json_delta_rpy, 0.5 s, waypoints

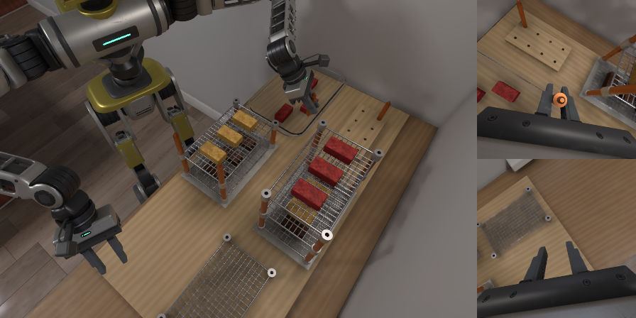R 567 -255 187, 50 -4 -87, -8 -100 0, 36. L 470 409 168, 46 35 -82, 61 -79 0, 15. Base. Camera 840 -101 828, -44 28 -85, 56 83 -1

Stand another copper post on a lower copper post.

{"right": {"position": {"x": 0.0, "y": -0.3, "z": 0.0}}, "left": {"position": {"x": -21.3, "y": -100.9, "z": 26.2}, "rotation": {"roll": -0.4, "pitch": 0.2, "yaw": 0.5}, "grip": 0.00}}
